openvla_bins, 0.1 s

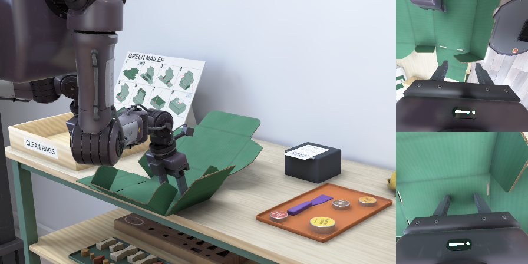R -59 160 1706, 21 88 43, 70 17 -70, 59. L -257 52 1716, 25 85 46, -65 50 -56, 66. Base. Camera 631, -4 -96 -27

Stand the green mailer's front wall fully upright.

128 128 128 128 128 128 138 128 137 130 128 128 128 154 128 128 128
